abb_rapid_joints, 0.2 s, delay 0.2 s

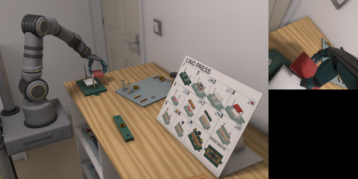R joints -12 9 32 117 -49 46 82, 410 222 1029, -5 -5 -100, 99 -14 -4, 55, tips 13 6 104, 20 73 105, 5 73 105. Torso joints 593. Base. Camera -3 -1289 1652, 34 83 -43, 91 -41 -7
MoveAbsJ [-12.4,8.8,31.9,116.7,-48.7,45.8,82.2], vmax, fine, tool0;
g_MoveTo 55.1;
Set_thumb [12.8,5.5,104.5];
Set_index [20.2,73.0,105.2];
Set_middle [5.4,73.5,105.4];
Set_torso [592.9];
Set_base [0.0,0.0,0.0];

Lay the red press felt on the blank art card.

MoveAbsJ [-12.7,1.9,34.4,126.1,-44.9,39.2,78.3], vmax, fine, tool0;
g_MoveTo 40.0;
Set_thumb [12.8,9.6,104.5];
Set_index [19.2,70.0,105.3];
Set_middle [5.3,72.3,105.3];
Set_base [-0.1,-0.1,0.0];
